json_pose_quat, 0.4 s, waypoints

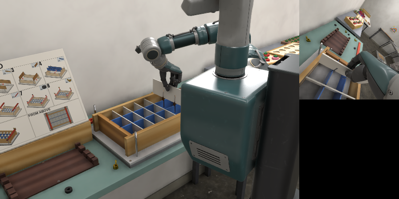R 477 -319 140, 1 -1 -100, -20 -98 1, 0, tips 14 40 124, 19 53 124, 4 55 125, -10 40 66, -21 39 59. Base. Camera -253 630 660, 60 -67 -43, -76 -65 -3
{"arm": {"position": [0.477, -0.319, 0.140], "rotation": [0.006, 0.995, -0.099, 0.004], "gripper": 0.000, "thumb": [0.014, 0.040, 0.124], "index": [0.019, 0.053, 0.124], "middle": [0.004, 0.055, 0.125], "ring": [-0.010, 0.040, 0.066], "little": [-0.021, 0.039, 0.059]}, "base": [0.000, 0.000, 0.000]}

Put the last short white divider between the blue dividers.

{"arm": {"position": [0.477, -0.318, 0.131], "rotation": [0.021, 0.994, -0.107, 0.007], "thumb": [0.016, 0.054, 0.118], "index": [0.020, 0.042, 0.119], "middle": [0.004, 0.052, 0.124], "little": [-0.021, 0.039, 0.060]}}
